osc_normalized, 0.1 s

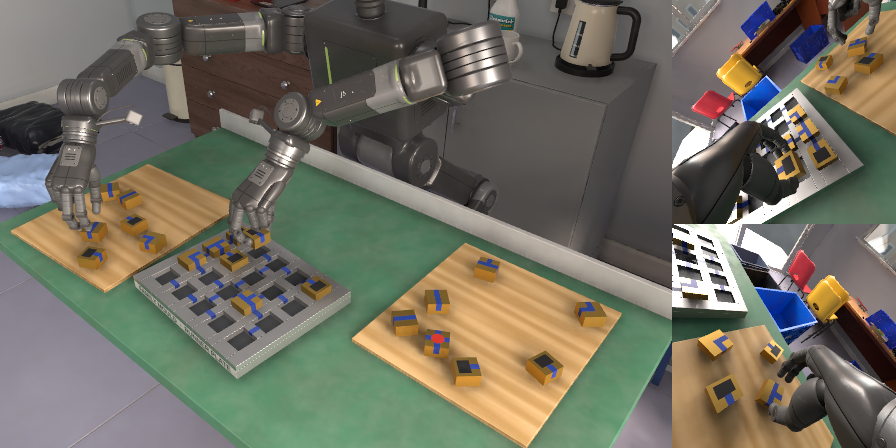R 697 -134 57, 0 0 -100, 80 60 0, 39, tips 15 20 124, 24 73 126, 6 73 125, -10 41 66, -22 39 59. L 522 146 69, 0 0 -100, -100 3 0, 31, tips 16 -23 124, 24 -69 125, 6 -69 125, -10 -43 56, -22 -42 51. Base. Camera 1071 874 704, -59 -57 -57, -69 72 0

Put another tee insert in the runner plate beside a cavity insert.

[-0.001, 0.000, -0.024, -0.001, 0.002, -0.014, 0.06, 0.000, 0.000, 0.000, 0.000, 0.000, 0.000, 0.000, 0.000, 0.000, 0.000, 0.000, 0.000, 0.000, 0.000, 0.000, 0.004, 0.005, -0.031, 0.001, 0.001, 0.014, 0.67, 0.000, 0.000, 0.000, 0.000, 0.000, 0.000, 0.000, 0.000, 0.000, 0.000, 0.000, 0.000, 0.000, 0.000, 0.000, 0.000, 0.000, 0.000]
